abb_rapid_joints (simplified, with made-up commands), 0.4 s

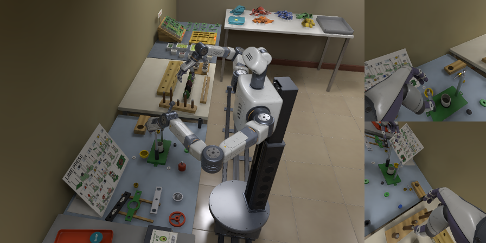R joints 95 106 -73 127 97 -71 8, 377 -415 1102, 0 0 -100, 97 26 0, 69, tips 15 5 124, 23 88 125, 7 89 125, -10 40 66, -21 39 59. L joints 84 36 -82 98 75 -50 52, 593 6 1033, -12 -42 -90, -93 36 -4, 52, tips 15 -14 124, 23 -80 126, 6 -80 125, -10 -41 66, -21 -39 60. Torso joints 696. Base. Camera 594 1297 2088, -9 -78 -62, -99 10 2
T_ROB_R: MoveAbsJ [94.7,106.3,-73.0,127.5,97.3,-71.1,8.0], v10, fine, tool0;
T_ROB_R: g_MoveTo 68.9;
T_ROB_R: Set_thumb [14.9,4.7,124.4];
T_ROB_R: Set_index [23.3,88.2,125.4];
T_ROB_R: Set_middle [6.6,88.9,124.9];
T_ROB_R: Set_ring [-9.7,40.2,66.0];
T_ROB_R: Set_little [-21.0,39.4,59.3];
T_ROB_L: MoveAbsJ [84.2,35.9,-81.9,97.9,75.4,-50.2,51.9], v10, fine, tool0;
T_ROB_L: g_MoveTo 51.6;
T_ROB_L: Set_thumb [15.0,-13.6,124.3];
T_ROB_L: Set_index [23.4,-80.3,125.6];
T_ROB_L: Set_middle [6.5,-80.1,125.3];
T_ROB_L: Set_ring [-9.8,-40.7,66.2];
T_ROB_L: Set_little [-21.0,-39.0,59.5];
Set_torso [695.8];
Set_base [0.0,0.0,0.0];

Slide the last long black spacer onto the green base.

T_ROB_R: MoveAbsJ [94.8,106.2,-72.8,127.4,97.4,-71.4,8.1], v10, fine, tool0;
T_ROB_R: g_MoveTo 69.1;
T_ROB_R: Set_thumb [15.1,4.5,124.3];
T_ROB_R: Set_middle [6.6,88.8,124.9];
T_ROB_R: Set_ring [-9.8,40.0,65.5];
T_ROB_R: Set_little [-20.8,39.4,59.4];
T_ROB_L: MoveAbsJ [83.0,31.0,-83.9,104.8,70.9,-48.6,60.9], v300, fine, tool0;
T_ROB_L: g_MoveTo 51.7;
T_ROB_L: Set_thumb [15.3,-13.3,124.3];
T_ROB_L: Set_index [23.2,-80.6,125.4];
T_ROB_L: Set_middle [6.5,-80.3,125.4];
T_ROB_L: Set_ring [-9.9,-40.7,65.8];
T_ROB_L: Set_little [-20.7,-39.0,59.5];
Set_torso [694.5];
